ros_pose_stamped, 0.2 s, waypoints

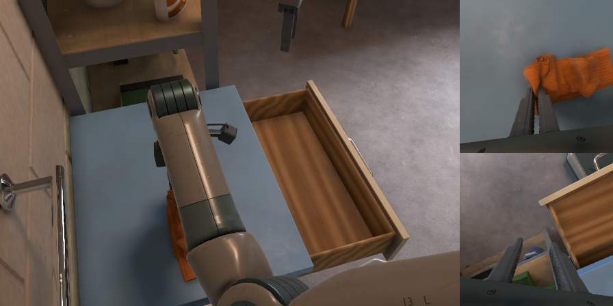R 556 -441 950, 0 0 -100, -1 100 0, 50. L 634 73 909, 2 -1 -100, -45 89 -2, 8. Base. Camera 405 458 1604, 20 -58 -79, -94 -33 0
right_pose: {position: {x: 0.5556, y: -0.4413, z: 0.9504}, orientation: {x: 0.007, y: -1.000, z: 0.000, w: 0.001}}
right_gripper: {position: 0.0501}
left_pose: {position: {x: 0.6338, y: 0.0728, z: 0.9094}, orientation: {x: -0.233, y: 0.972, z: -0.007, w: 0.007}}
left_gripper: {position: 0.0076}
base: {forward: 0.0000, left: 0.0000, turn_left: 0.000}

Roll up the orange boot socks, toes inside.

right_pose: {position: {x: 0.5549, y: -0.4407, z: 0.9513}, orientation: {x: 0.007, y: -1.000, z: 0.000, w: 0.000}}
left_pose: {position: {x: 0.6227, y: 0.0993, z: 0.9350}, orientation: {x: -0.274, y: 0.943, z: -0.183, w: 0.056}}
left_gripper: {position: 0.0043}
base: {forward: 0.0001, left: -0.0001, turn_left: 0.000}
